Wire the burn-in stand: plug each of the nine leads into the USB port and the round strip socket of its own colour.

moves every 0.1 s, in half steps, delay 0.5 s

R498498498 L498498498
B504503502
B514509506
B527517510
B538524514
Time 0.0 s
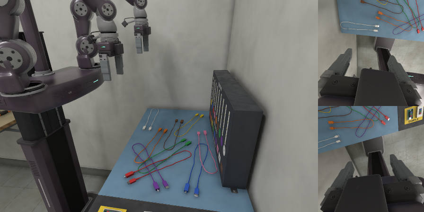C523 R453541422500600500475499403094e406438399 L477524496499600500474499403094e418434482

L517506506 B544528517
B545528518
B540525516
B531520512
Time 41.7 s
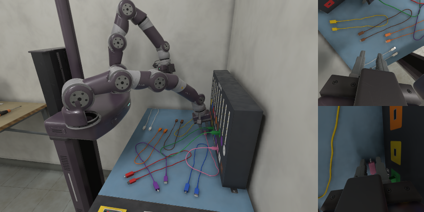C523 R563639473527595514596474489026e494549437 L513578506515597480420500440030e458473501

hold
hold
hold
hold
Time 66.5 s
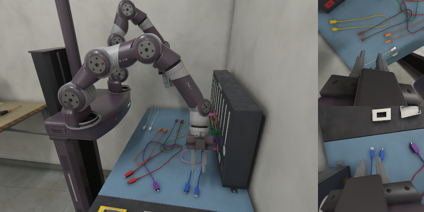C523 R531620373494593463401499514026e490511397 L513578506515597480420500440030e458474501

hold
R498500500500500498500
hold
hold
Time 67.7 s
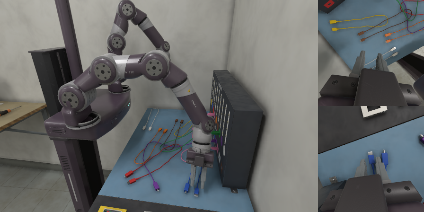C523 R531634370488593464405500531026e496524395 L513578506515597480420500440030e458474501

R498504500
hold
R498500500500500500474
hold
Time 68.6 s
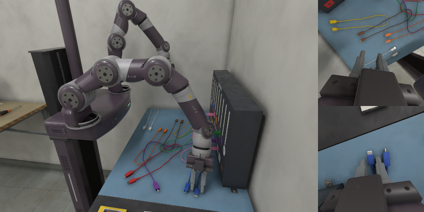C523 R531639371488593464405499531015e497529395 L513578506515597480420500440030e458474501

R496462499500496500500
R493440507500484500500
R490426512500472500500
R484420522500468500500
R478420531500466502500
R480424541500464502500
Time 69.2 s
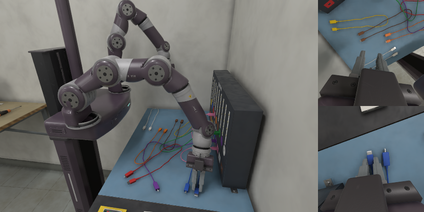C523 R531638371488593464405500531015e497528395 L513578506515597480420500440030e458474501

R485436552500464502500
R494450566500464502500
R503462576502464502500
R510472581502464500500
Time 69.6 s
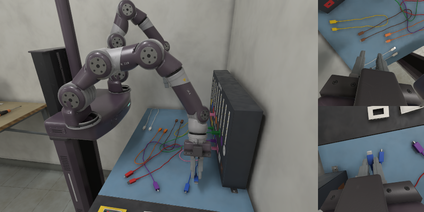C523 R529623374495593463401501513015e490513397 L513578506514597480420500440030e458474501

R515480586500462500500
R517488586500462500500
R519494587502462500500
R521498585502464500500
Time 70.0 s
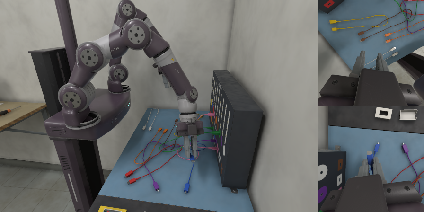C523 R527609385505593462401500485015e481500404 L513578506515597481420500440030e458474501

R524498583502464500500
R524502583502464500500
R524506583502464498500
R528510582502462498500
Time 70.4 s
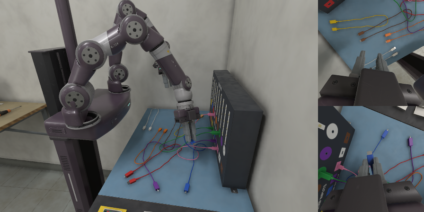C523 R530604403515593465409499458015e477497413 L513578506515597481420500440030e458474501

R531514579500462498500
R533524575500462500500
R537534567502464500500
R540548552502464498500
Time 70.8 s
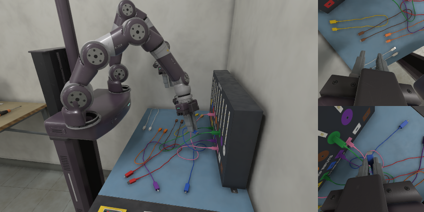C523 R536605425524593472426499433015e478500424 L513578506515597481420500440030e458474501

R540558536502464498500
R539556523502468498500
R536550515502472498500
R533538506500476498500
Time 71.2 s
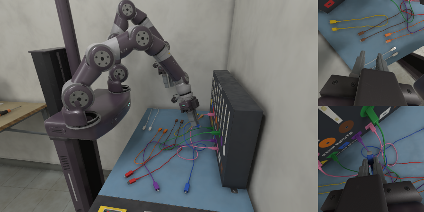C523 R542608440530593479445499416015e480505430 L513578506515597480420500440030e458474501

R529524499500482498500
R523516498500490498500
R515508497500496498500
R507502495
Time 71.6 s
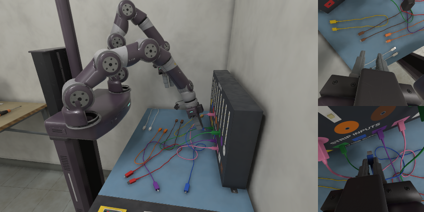C523 R551620449534593488468500405015e486517433 L513578506515597480420500440030e458474500

R501500496
hold
hold
hold
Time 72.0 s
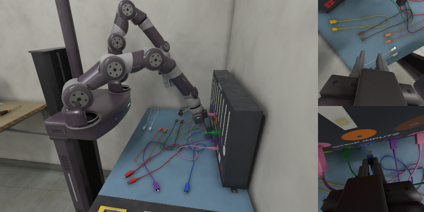C523 R557627450536593493482500402015e491525432 L513578506515597480420500440030e458474501

hold
R502498498502498502500
R507498497
R511496496
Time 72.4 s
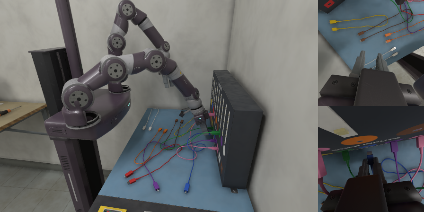C523 R558628450537593493482500402015e491526432 L513578506515597480420500440030e458474500

R511498496
R511498496
R513496496
R517496495501500496500
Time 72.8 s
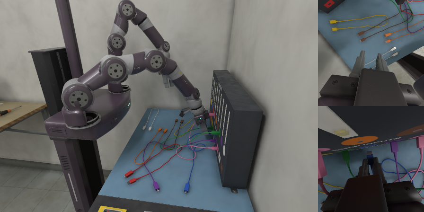C523 R559628450536593494483500401015e492526432 L513578506515597480420500440030e458474501

R523494494499500492500
R532492491498500489500
R536490492
R536490492500502490500
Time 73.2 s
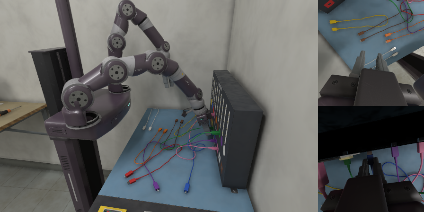C523 R562628449535593494483500401015e493528431 L513578506515597480420500440030e458474500

R525492494
R515494495501500494500
R505496497502500498500
R500498498500500500500
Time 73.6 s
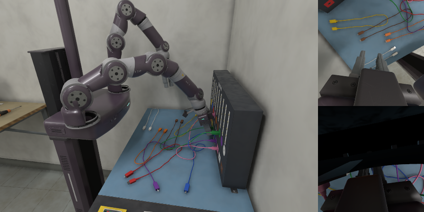C523 R563628449536593494484500401015e494530431 L512577506515597480420500440030e458474501

R496498497
hold
R496498497500500500500
hold
